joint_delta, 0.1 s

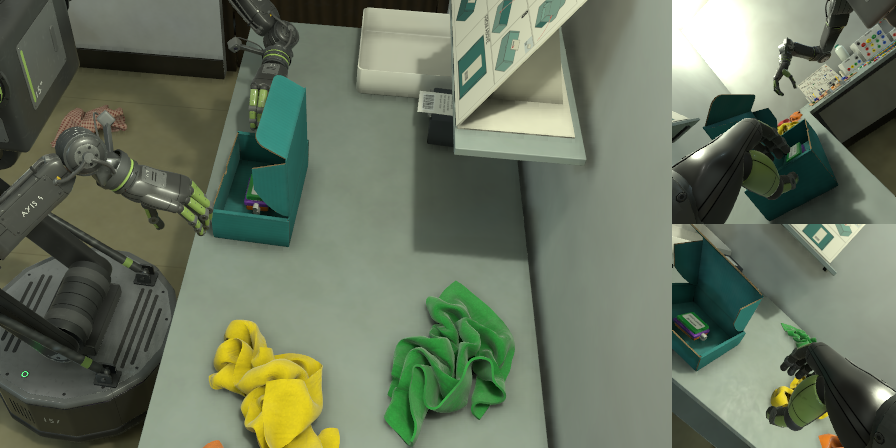R joints 39 72 -23 132 65 -76 37, 427 -275 1015, 13 4 -99, 97 22 13, 57, tips 15 11 124, 21 82 125, 4 83 125, -12 83 122, -28 85 110. L joints 88 49 -123 79 11 58 58, 473 138 890, 0 -64 -76, -1 76 -64, 29, tips 15 -25 125, 21 -69 126, 4 -69 125, -12 -70 121, -27 -72 109. Torso joints 393. Base. Camera 774 -1162 2028, -6 67 -74, 99 14 4

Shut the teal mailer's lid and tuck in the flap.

R638345420500442333563501t500500500i500500500m500500500r500500500l500500500 L500500500500500500500499t500500500m500500500r500500500l500500500 B500500500
